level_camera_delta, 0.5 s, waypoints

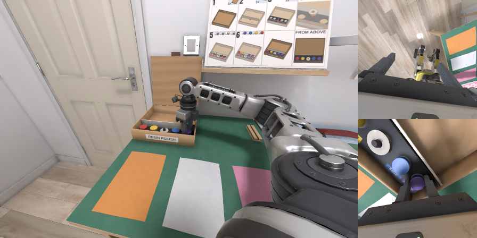R 37 326 451, 0 100 0, 59 0 81, 36. L -367 -7 -32, 0 100 0, 74 0 67, 110. Base. Head -42 30. Camera 371, 0 50 87, 100 0 0

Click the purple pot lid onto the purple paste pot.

R501497500500500500490 L500500500 B500500500
